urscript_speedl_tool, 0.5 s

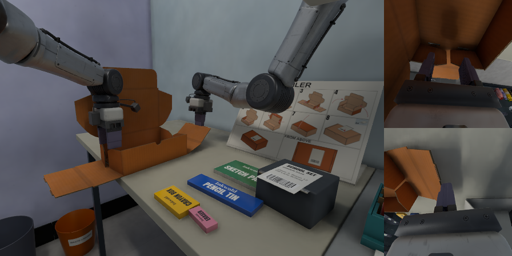R 34 174 828, -7 99 -7, 71 10 70, 0. L -243 178 562, 0 100 -2, 69 -1 -72, 54. Base. Camera 260, 0 23 97, 100 -1 0

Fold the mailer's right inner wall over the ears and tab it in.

speedl(in_tool([0.000, 0.046, 0.128, -0.13, 0.00, 0.00]), a=5) # right
rq_move(255) # right
speedl(in_tool([0.000, 0.000, 0.000, 0.00, 0.00, 0.00]), a=5) # left
rq_move(109) # left
set_base([0.000, 0.000, 0.000])
